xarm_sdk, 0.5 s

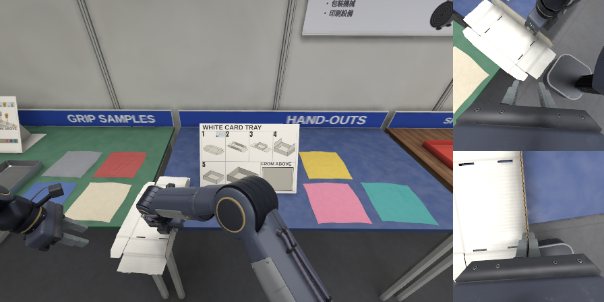R 492 189 834, 25 -6 -97, -7 -100 5, 2. L 380 400 973, 23 -41 -88, -86 -51 1, 40. Base. Camera 59 3 1510, 80 0 -61, 0 -100 0
right.set_servo_cartesian([491.5, 189.2, 833.9, 177.3, -14.7, -3.3])
right.set_gripper_position(16)
left.set_servo_cartesian([380.3, 400.4, 973.4, 179.2, -27.8, -59.2])
left.set_gripper_position(309)
base.move(0.0, 0.0, 0.0)

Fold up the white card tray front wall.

right.set_servo_cartesian([503.5, 145.7, 833.3, 178.2, -14.0, 8.9])
right.set_gripper_position(1)
left.set_servo_cartesian([380.4, 400.2, 973.5, 179.2, -27.7, -59.2])
base.move(-0.1, 0.0, 0.0)
